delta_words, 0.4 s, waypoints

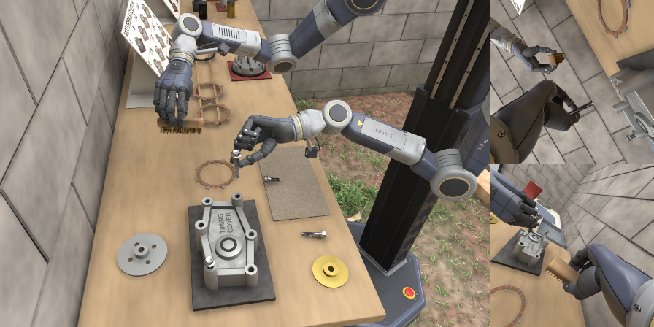R -151 527 717, -5 90 -43, -9 -43 -90, 26, tips 15 25 124, 21 66 126, 4 65 126, -13 65 122, -27 60 108. L -9 530 578, -60 16 -78, 80 1 -60, 0, tips 16 -37 124, 16 -57 125, 6 -45 63, -10 -43 56, -22 -42 50. Base. Camera 718, 1 68 73, 100 -1 0

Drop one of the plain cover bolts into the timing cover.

R right 1 up 34 tipnear 1 cw 9 close 15t502530489i500483495m501491496r501495498 L down 35 near 3 tipaway 0 open 1t501489496i502510497m500500501r500501500l500500500 B500500500
